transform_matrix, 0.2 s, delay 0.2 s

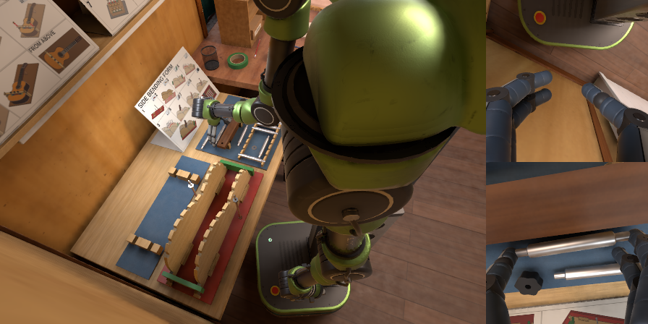R 347 -475 839, 0 0 -100, 47 88 0, 117, tips 0 -67 147, 12 74 146, -12 61 150. L 35 220 661, 0 0 -100, -100 0 0, 34, tips 0 26 146, 12 -25 147, -12 -25 147. Base. Camera 167 391 1846, 6 -56 -83, -99 4 -10
right matrix: -0.882 0.471 0.000 0.347 0.471 0.882 0.002 -0.475 0.001 0.002 -1.000 0.839; gripper: 0.117; thumb: 0.000 -0.067 0.147; index: 0.012 0.074 0.146; middle: -0.012 0.061 0.150
left matrix: 0.000 -1.000 -0.003 0.035 -1.000 0.000 0.003 0.220 -0.003 0.003 -1.000 0.661; gripper: 0.034; thumb: 0.000 0.026 0.146; index: 0.012 -0.025 0.147; middle: -0.012 -0.025 0.147
base: 0.000 0.000 0.000

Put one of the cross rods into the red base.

right matrix: -0.939 0.345 0.001 0.357 0.345 0.939 0.001 -0.419 -0.001 0.001 -1.000 0.912; gripper: 0.106; index: 0.012 0.063 0.149; middle: -0.012 0.066 0.148
left matrix: 0.000 -1.000 -0.002 0.035 -1.000 0.000 0.003 0.220 -0.003 0.002 -1.000 0.661
